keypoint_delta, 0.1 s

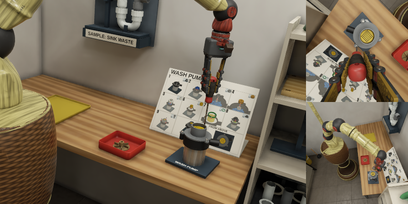R 256 365 1170, -1 100 0, -97 -1 -26, 30. Base. Camera 666, 4 36 93, 99 -11 0

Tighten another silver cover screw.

R499500498482499517521500485 B500500500
